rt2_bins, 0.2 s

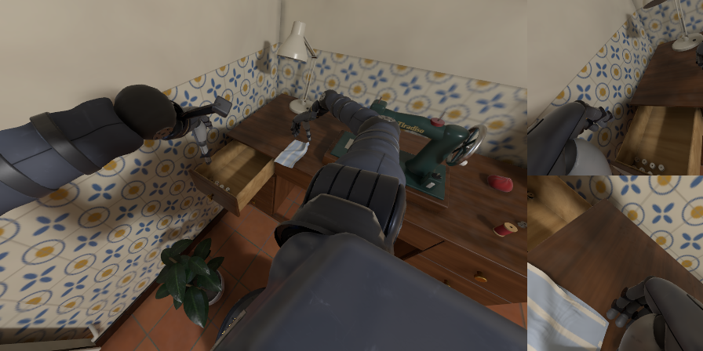R 367 -758 806, -7 0 -100, 100 0 -7, 58, tips 14 -8 124, 21 66 125, 4 64 125, -13 64 121, -30 72 111. L 431 -283 1048, 5 -22 -97, -68 70 -20, 96, tips 15 12 123, 21 -106 124, 4 -106 125, -13 -107 122, -28 -104 102. Camera 95 -64 1349, 37 -53 -76, -82 -58 0

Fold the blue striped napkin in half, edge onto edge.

0 128 128 130 130 122 128 100 128 128 128 128 128 128 128 128 128 128 128 128 128 128 128 128 128 128 128 128 128 0 128 128 128 128 128 128 128 128 128 128 128 128 128 128 128
